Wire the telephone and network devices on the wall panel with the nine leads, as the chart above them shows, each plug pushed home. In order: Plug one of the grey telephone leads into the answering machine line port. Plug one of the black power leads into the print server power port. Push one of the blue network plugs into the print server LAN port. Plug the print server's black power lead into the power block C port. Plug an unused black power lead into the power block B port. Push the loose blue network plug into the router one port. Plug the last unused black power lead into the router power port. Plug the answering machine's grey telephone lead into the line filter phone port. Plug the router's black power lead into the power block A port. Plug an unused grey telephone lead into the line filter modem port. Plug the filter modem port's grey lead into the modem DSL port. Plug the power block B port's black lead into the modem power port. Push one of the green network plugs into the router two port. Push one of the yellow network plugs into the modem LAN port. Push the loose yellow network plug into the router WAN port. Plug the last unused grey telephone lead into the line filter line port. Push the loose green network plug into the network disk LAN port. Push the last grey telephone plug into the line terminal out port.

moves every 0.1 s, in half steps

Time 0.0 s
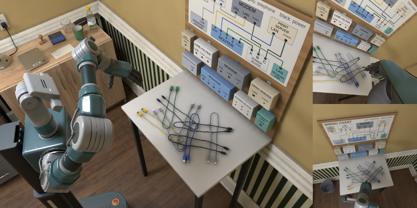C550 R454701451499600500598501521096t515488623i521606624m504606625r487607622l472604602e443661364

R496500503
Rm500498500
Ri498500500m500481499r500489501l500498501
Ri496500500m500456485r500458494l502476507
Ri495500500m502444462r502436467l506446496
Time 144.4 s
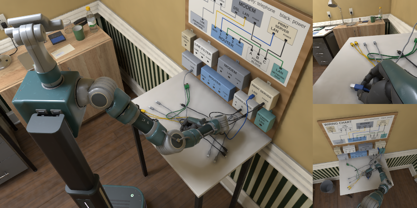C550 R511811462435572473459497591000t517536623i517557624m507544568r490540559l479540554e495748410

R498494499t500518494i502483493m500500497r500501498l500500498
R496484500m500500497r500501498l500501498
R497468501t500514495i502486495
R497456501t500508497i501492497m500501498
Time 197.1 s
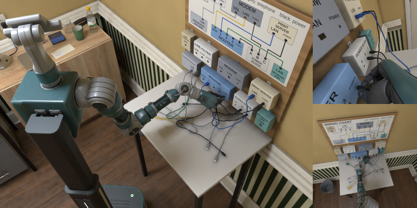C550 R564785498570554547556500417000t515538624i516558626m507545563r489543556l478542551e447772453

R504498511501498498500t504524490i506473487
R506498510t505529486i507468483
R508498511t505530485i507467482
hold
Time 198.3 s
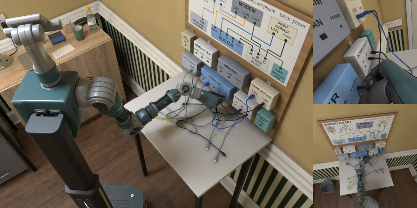C550 R565785498570554547556500417000t515538623i516557626m507545563r489543556l478542551e448772453

hold
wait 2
R497500501
R494500495
R493500492
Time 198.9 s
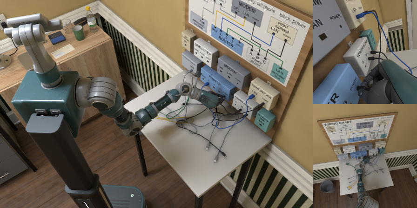C550 R565785498570553548557500418000t516538624i516557626m507545563r489543556l478542551e447772453

R490500493
hold
hold
hold
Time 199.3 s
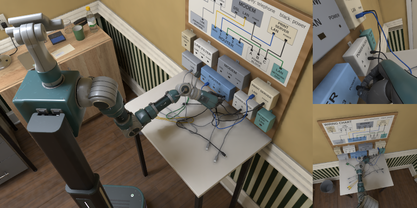C550 R565785498570553548557500418000t517538624i516557626m507545563r489543556l478542551e446773452

Rt501516494i503482493
Rt499500500i500499500
Rt500499500i500501500
Rt500498500i500501500
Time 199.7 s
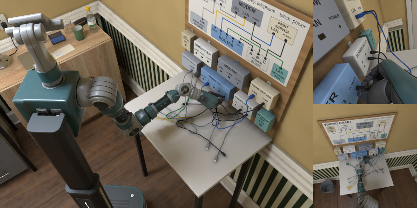C550 R564785498570553548557500418001t517536624i516559626m507545563r489543556l478542551e446773452

Rt500499499i500501499
Rt500498499i500502499
Rt499495500i499505499m500500502r500498504l501498502
Rm500499507r500499503l500499503
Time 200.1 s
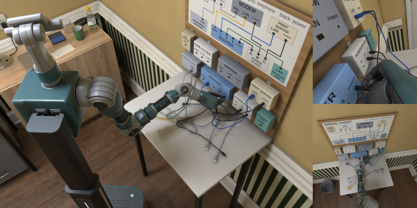C550 R564785497570553548557500418005t517533623i516561625m507545563r490543556l478542551e446773452

Rm500500505r500498507l501498506
Ri500500501m500500503r500500504l500499504
R490494493t499499500m500499504r500500504
R479488483i500499500r500500502l500500502e489504481
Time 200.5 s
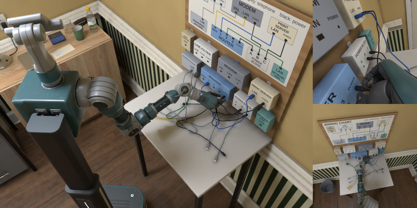C550 R563785497570553548557500418009t516530624i515564626m507544569r490541563l478540557e445773452

R463482471499502502500m499499504r500500502e483508466
R449476463498504504500e484512448
R437484455497510507500m500501502r500500501l501500501e490512438
R432496448491518514500r500499501e498508433
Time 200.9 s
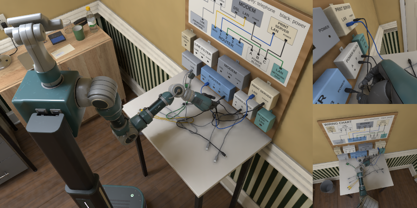C550 R554781490570556545554500416009t515530624i515564625m506543573r490541564l478540558e442775442

R433510444490522517500t500504500i501495500r500499502l501499501e507504439
R437520446489524519500e510502450
R441528448490524522500e515500454
R443534447492526523500t500503500i500495500e519498456
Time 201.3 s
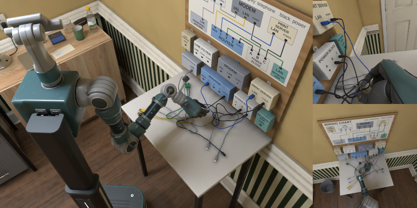C550 R541785478568568529539500408003t515533624i516559625m507544574r490540566l479539559e443776430

R456544453493522519500t500503500i500496500e509498471
R475554464495518515500i500495500e499500493
R493554481497512512500t500503500i501495500
R507544494t500503500i501495500
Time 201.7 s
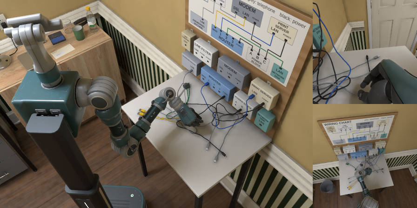C550 R535796470562576518527500404000t515536624i516554626m507544574r490540566l479539559e443776427

R511528501499502502500t500503501
R504512500t499503500
Rt500504500
Rt500503499i500496499
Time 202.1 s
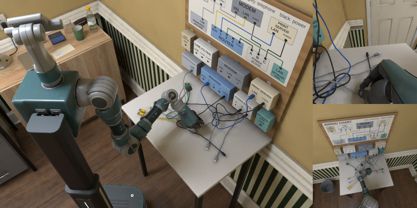C550 R536800471562577517526500403000t515539625i517552626m507544574r490540566l479539559e443776428

Rt501513495i502485494m500500498r500500498l500501499
R502504501t501510496i502488496
R510512502t500501499i500500499m499500500r500500499e521496497
R516518503t500491500i499512500r500500501l500500501e532496493
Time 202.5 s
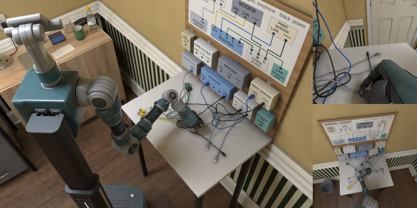C550 R537801471562577517526500403000t515540624i517550625m507544572r490540565l479540558e445775427

R517520501t500487500i498517500m500500502e532496493
R517522501i498514500e525496499
R516520503500500500500e520496505
R512516503e518496504
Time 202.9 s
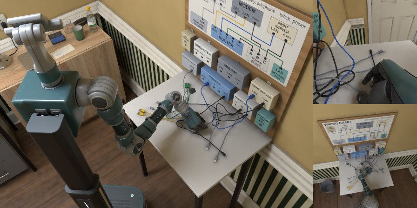C550 R541805472562577517526500403011t515528624i515565625m506544574r490540566l478539559e450775427

R508510502e519496498
R504506500e516496494
hold
hold
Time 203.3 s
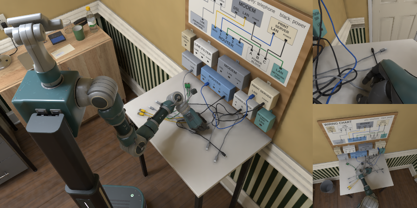C550 R543808472562577517526500403013t515527624i515566625m507544574r490540566l478539559e452774426

hold
Rt500504500i500496500
hold
hold
Rt500503500i500496500
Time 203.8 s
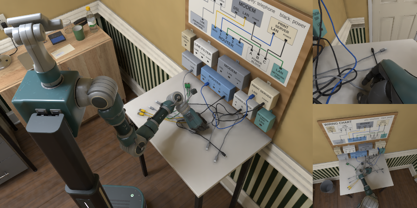C550 R543808472562577517526500403008t515530624i515562625m507544574r490540566l478539559e452774426

Rt500503500i501496500
Ri501496500
Rt500503500i501496500
Rt500503500i500496500
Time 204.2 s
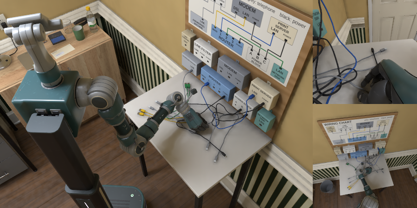C550 R543808472562577517526500403003t515533624i516559625m507544574r490540566l478539559e452774426

Rt500503500i500496500
Rt500503500i500496500
Rt500503500i501496500
Rt500503501i501495500
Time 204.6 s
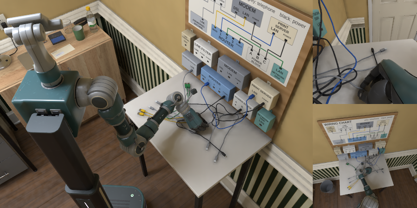C550 R543808472562577517526500403000t515536624i516554626m507544574r490540566l478539559e452774426

Rt500504500i501495499
Rt500505500i501495499
Rt500507499i501494498
Rt499508499
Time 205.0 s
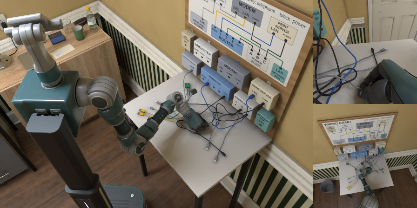C550 R543808472562577517526500403000t516538625i517553626m506544574r490540566l478539559e452774426

Rt500506499i500496499
Rt500508497i501491497m500500499r500500499l501500499
Rt501512495i502486495m500500497r500500497l501500497
Rt501514494i503484494
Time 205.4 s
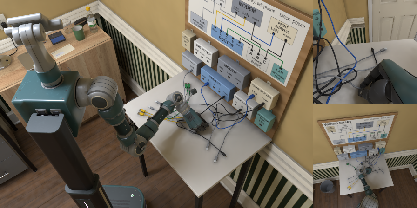C550 R543808472562577517526500403000t515539625i517553626m507544573r490541565l479539558e452774426

Rt501515495m500500497r500500497
Rm500500497r500500497l501500498
R495498497m500500497l501500498
R489494495m500500497r500500497l500500498
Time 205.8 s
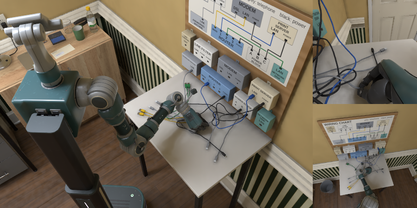C550 R543807472562577517526500403000t517539625i519553626m507544569r490540561l479539555e452774426

R483490494m500500497r500501497l500500498
R476486491500502500500m500500497l500500498
R467482486m500500497r500501497l500501498
R458478485500504500500m500500497l500501498
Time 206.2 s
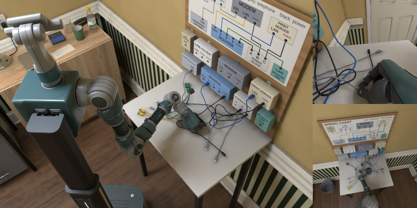C550 R538805470562577516525500403000t517539625i519553626m507544566r490541558l479540553e449775424

R452478484500506500500r500501498
R449482482500508500500m500501498l500501499
R447486482500510500500r500501499e472502489
R446490483498510499500r500501499l500501499
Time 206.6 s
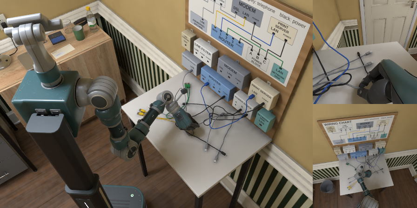C550 R528801467563577513520500402000t517539625i519553626m507545563r490542556l478541551e442775422

R444494487498510499500
R443496489500510500500
R443498493500510500500e474500494
R444500498500512500500e490500489
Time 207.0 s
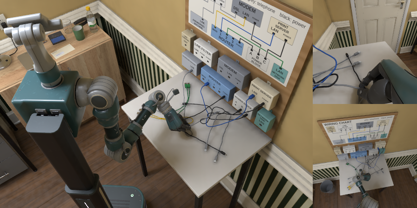C550 R518800465563577509514500401000t517539625i519553626m507545563r490543556l478542551e435775420

R445500500500512500500e501498489
R445500503500512500500e496500494
R444502507500510500500e491500500
R443502508500510500500e484502506
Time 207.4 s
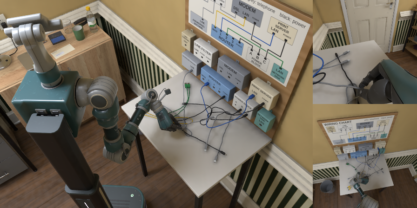C550 R505800465564577503505500400000t517539625i519553626m507545563r490543556l478542551e434775419

R442502510500510500500e468500516
R444502511500510500500e452500526
R444504511500510500500e443498531
R443504513500510500500e442496530
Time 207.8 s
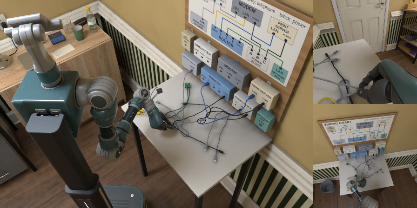C550 R496801467564577499499500400000t517539625i519553626m507545563r490543556l478542551e425775423

R446502512500508500500e446492525
R458502509500506500500e461492517
R479502503
hold
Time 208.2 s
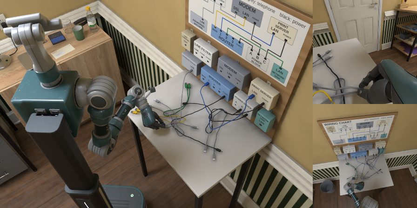C550 R486801469564577496493500400000t517539625i519553626m507545563r490543556l478542551e416774427

hold
R499498497
hold
hold
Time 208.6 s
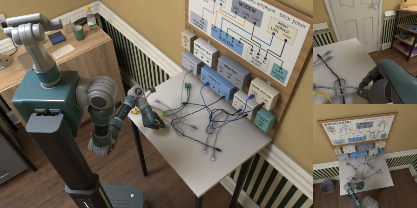C550 R486802469564577496493500400000t517539625i519553626m507545563r490543556l478542551e416774427

hold
R501514498e511504494
R504530497e523504489
R505538498e528504487
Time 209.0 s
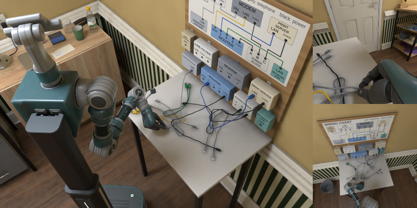C550 R487805469564577495493500400000t517539625i519553626m507545563r490543556l478542551e419774426

R505536498e527504489
R501524498t499509497i499491497m500499502r500499502l500499501e517504492
Rt498499498i497502499m500499506r500498506l501498505
Rt498492499i497510499m500497509l501498508
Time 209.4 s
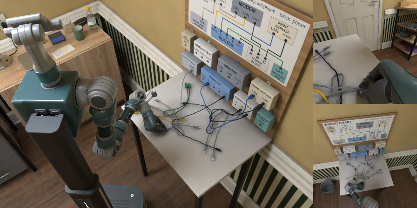C550 R487809469564576495493500400000t516537625i518552626m507544565r490541558l478541552e422775424

Rt499492499i498512499m500499508
Rt499493500i498513498m500500506r500500502
Rt500497500i499506499m500500502r500500502l500500502
Ri499501500m500501502
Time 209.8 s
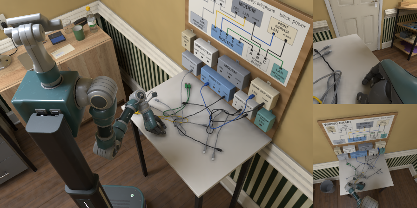C550 R487810469564577496493500400009t515530624i515564624m507543574r490541563l479539559e422775424

R498496499i500499501r500500502
R498486499r500500502
R500476500e488498507
R504466502r500500502e481498517
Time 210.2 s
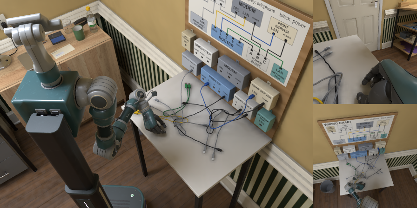C550 R488807469564577496493500400009t515530624i515564625m507544575r490541565l479539560e421775425

R506460505e483498523
R508454506e485498526
R508456506e487498527
R505470503e493498519
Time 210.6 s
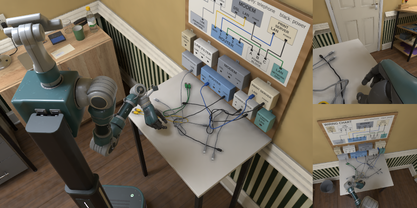C550 R489800470564577496493500400009t515530624i515564625m507544575r490541566l479539560e418774430

hold
hold
R498500499
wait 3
R500500500
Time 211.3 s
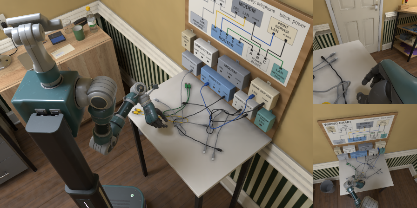C550 R490797470564577496493500400009t515530624i515564625m507544575r490541566l479539560e417774430

hold
hold
hold
R498486499t500504500i500495500e494500508
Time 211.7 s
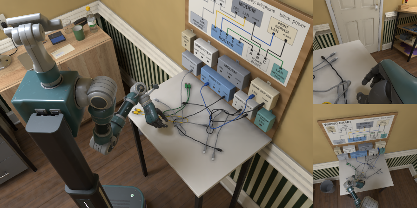C550 R490797471564577496493500400009t515530624i515564625m507544575r490541566l479539560e418774431

R498484499e494498508
Rt500504500i501495500
Rt500504500i501495500
Rt500504500i501495500
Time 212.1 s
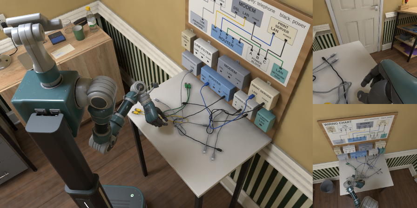C550 R490795471564577496493500400002t515534624i516559626m507544575r490541566l479539560e417774432

Ri500495500
Rt499504500i500495500
Rt499504500i500496500
Rt500504500
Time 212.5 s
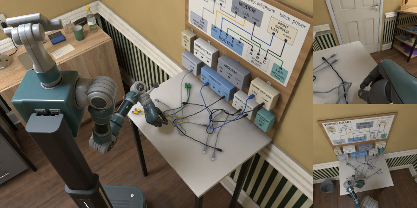C550 R490795471564577496493500400000t515539624i516553626m507544575r490541566l479539560e417774432

R497498496t500504500
Rt501503499i501495499m500500499
Rt501507497i502491497m500500497r500500498l500500498
R498500499t501504498i501493498r500500497
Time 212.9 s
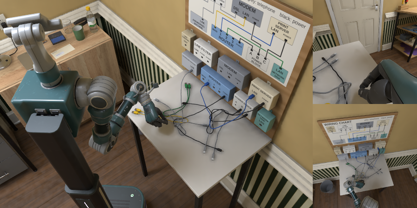C550 R490795470564577496493500400000t515540625i517551626m507544574r490541566l479539560e417774431

Rt500505499i500497499m500500497l501500497
Rm500500498r500500498
Rt501507499i501497499m500500498r500500498
Rt500504499i500499500
Rt500503499i500499500m500500501r499500500l500500501
Rt500504498r500500502
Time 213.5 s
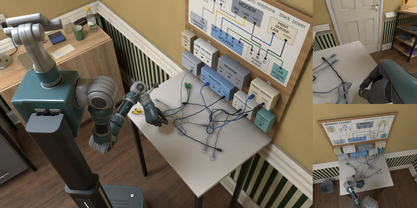C550 R490795470564577496493500400000t514540625i517551626m507544571r490540562l479539557e417774431

Rt501506498i501496498r500500501
R512494497t501503499i501499500r500500501
R531488495t500496500i499507501m500500502r500500501l500500501
R553482496499502502500t500490500i498514501m500500503r500500502l500500502
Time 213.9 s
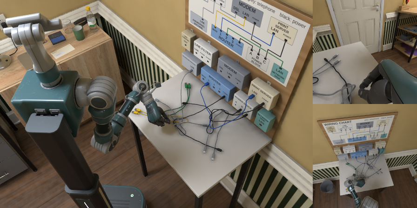C550 R495794470564577495493500400000t515538624i517553626m507544572r490540564l479539558e419774432

R567482498501504503500t500490500i498513500r500500502
R582488503501506503500e568506534
R594494507501508503500e582504537
R599506511501508503500e574498548
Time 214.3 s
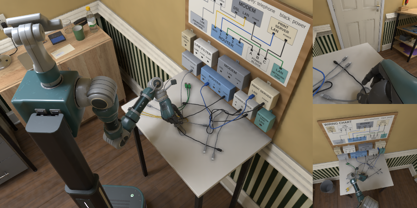C550 R513792471562578492488500401010t515529624i515564626m507544574r490540566l479539559e432776439

R596518512501508503500e555490561
R580532513501506503500
R565538513502504501500
R549536510
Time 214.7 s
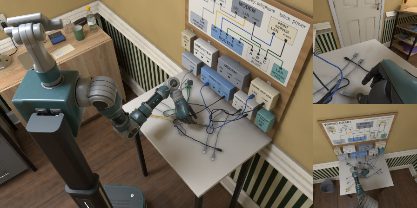C550 R528798474560579490484500401010t515529624i515564626m507544574r490540566l479539559e443774449

R534530507
R519516502t500501500
hold
R498498499
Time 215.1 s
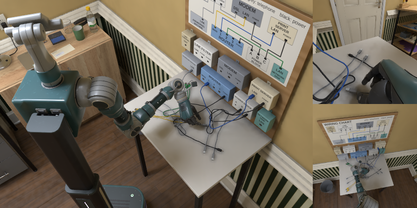C550 R534802475561579490484500401009t515530624i515564626m507544574r490540566l479539559e447773451

hold
R498500499
R511500496
R525502494500498500500
R529510494
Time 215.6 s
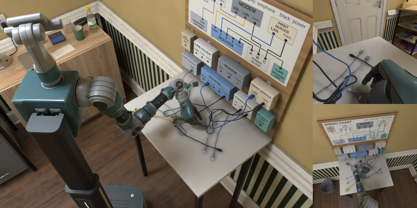C550 R536803475561579491485500401009t515530624i515564626m507544574r490540566l479539559e448772451

R520522494500498500500
R511524496
R504522497501498498500
R499518497
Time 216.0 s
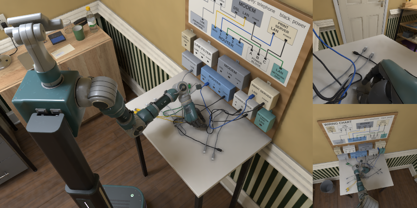C550 R540807474561579491486500401009t515530624i515564626m507544574r490540566l479539559e450772451

R496514498i500499500
R496510498
R498508499
hold
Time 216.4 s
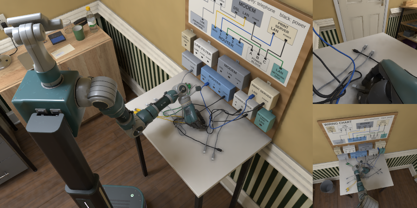C550 R539810474561579492486500401008t515530624i515563626m507544574r490540566l479539559e450772451

hold
R498504499493500501500
R498502499488500501500t499503500i500496500
Rt499505500i500494500
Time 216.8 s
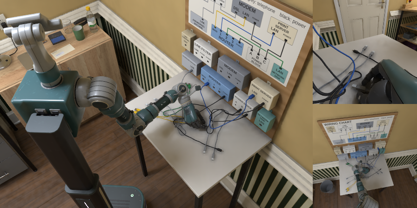C550 R539810474561578489486496401008t516531624i515563626m507544574r490540566l479539559e451772452

R499502497i501494500
R497502496499500502500t499505500i501494500
Rt498505500i501494500
Rt498501500i500497500
